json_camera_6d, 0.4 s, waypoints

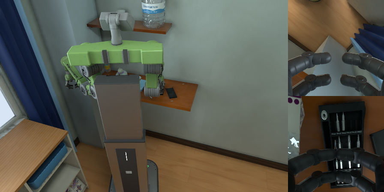R 138 -73 1965, 5 80 60, 98 9 -19, 0, tips 18 -7 130, 18 7 130, -18 6 130, -18 -6 130. L -601 -74 1817, 5 79 62, -95 22 -22, 14, tips 18 15 131, 18 -14 130, -18 -14 130, -18 15 130. Base. Camera 2093, -4 -79 -61
{"right": {"position": [0.138, -0.073, 1.965], "rotation": [0.208, -0.599, 0.773, 0.977, 0.088, -0.195], "gripper": 0.000, "thumb": [0.018, -0.007, 0.130], "index": [0.018, 0.007, 0.130], "middle": [-0.018, 0.006, 0.130], "ring": [-0.018, -0.006, 0.130]}, "left": {"position": [-0.601, -0.074, 1.817], "rotation": [0.308, 0.575, -0.758, -0.950, 0.224, -0.215], "gripper": 0.014, "thumb": [0.018, 0.015, 0.131], "index": [0.018, -0.014, 0.130], "middle": [-0.018, -0.014, 0.130], "ring": [-0.018, 0.015, 0.130]}, "base": [0.000, 0.000, 0.000]}

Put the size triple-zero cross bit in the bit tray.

{"right": {"position": [0.138, -0.067, 1.969], "rotation": [0.145, -0.609, 0.780, 0.988, 0.053, -0.143], "gripper": 0.000, "thumb": [0.018, -0.003, 0.128], "index": [0.018, 0.000, 0.126], "middle": [-0.018, -0.001, 0.126], "ring": [-0.018, 0.001, 0.126]}, "left": {"position": [-0.601, -0.074, 1.817], "rotation": [0.308, 0.575, -0.758, -0.950, 0.225, -0.215], "gripper": 0.014, "thumb": [0.018, 0.016, 0.130], "index": [0.018, -0.015, 0.130], "middle": [-0.018, -0.015, 0.130], "ring": [-0.018, 0.015, 0.130]}, "base": [0.000, 0.000, 0.000]}
